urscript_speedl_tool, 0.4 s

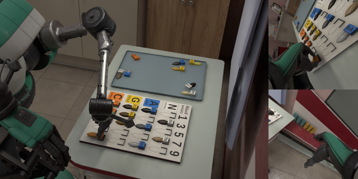R -197 622 549, 0 100 0, 97 0 -26, 96, tips 15 -12 123, 21 106 124, 4 106 125, -13 107 122, -28 104 102. L -99 913 905, -30 95 -3, -28 -12 -95, 9, tips 17 -29 124, 17 -62 126, 7 -45 63, -10 -43 56, -22 -42 51. Base. Camera 950, 1 62 79, 100 -2 0

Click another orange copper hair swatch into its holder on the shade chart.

speedl(in_tool([0.000, 0.000, 0.000, 0.00, 0.00, 0.00]), a=5) # right
rq_move(0) # right
set_thumb([0.000, 0.000, 0.000]) # right
set_index([0.000, 0.000, 0.000]) # right
set_middle([0.000, 0.000, 0.000]) # right
set_ring([0.000, 0.000, 0.000]) # right
set_little([0.000, 0.000, 0.000]) # right
speedl(in_tool([0.004, -0.009, 0.009, 0.06, -0.01, -0.01]), a=5) # left
rq_move(255) # left
set_thumb([0.000, 0.000, 0.000]) # left
set_index([0.000, 0.000, 0.000]) # left
set_middle([0.000, 0.000, 0.000]) # left
set_ring([0.000, 0.000, 0.000]) # left
set_little([0.000, 0.000, 0.000]) # left
set_base([0.000, 0.000, 0.000])
